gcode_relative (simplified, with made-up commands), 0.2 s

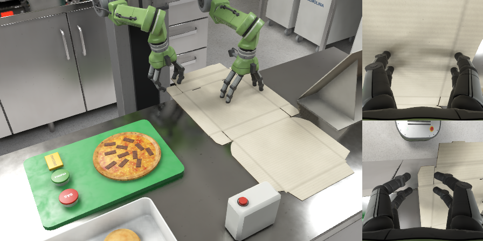R 389 -112 46, 0 19 -98, 1 98 19, 47, tips 18 -32 147, 18 31 147, -18 31 147, -18 -31 147. L 536 112 15, 0 0 -100, 0 100 0, 126, tips 19 74 147, 18 -74 146, -18 -75 146, -18 75 147. Base. Camera 1381 -633 780, -67 39 -63, 50 87 0

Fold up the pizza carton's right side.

T1 G91 G1 X-0.7 Y0.0 Z0.3 A0.0 B0.0 C0.0 S47.2
T2 G91 G1 X-9.2 Y0.1 Z-0.6
